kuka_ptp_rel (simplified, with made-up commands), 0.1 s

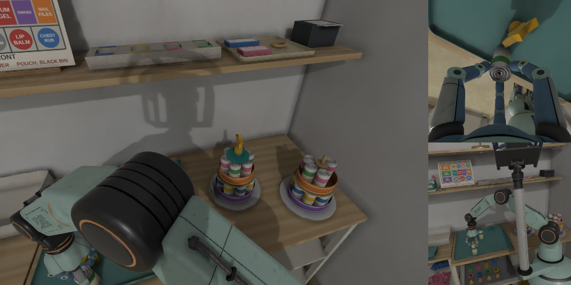R joints -46 45 78 1 53 141, 382 445 93, -8 6 -99, -10 -99 -5, 40, tips 0 -27 147, 25 14 147, -25 15 147. Torso joints 287. Base. Camera 52 178 730, 72 -29 -63, -37 -93 0

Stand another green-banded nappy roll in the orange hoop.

GRIP(23.5)
SET_thumb({thumb_x 0.0, thumb_y 2.9, thumb_z -1.3})
SET_index({index_x -4.2, index_y -2.5, index_z -1.8})
SET_middle({middle_x 3.7, middle_y -2.6, middle_z -1.7})
